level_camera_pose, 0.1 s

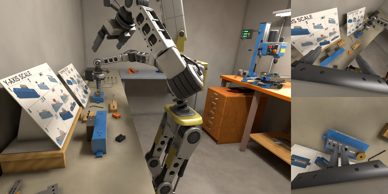R -375 389 1354, 0 100 0, 72 0 -69, 9. L -148 29 689, -55 67 50, 62 -8 78, 110. Base. Camera 480, 2 32 95, 100 -5 0
R406597589500600500572500431009 L463507422445567550562492578110 B500500500

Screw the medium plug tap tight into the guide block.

R406597589500600500557500418000
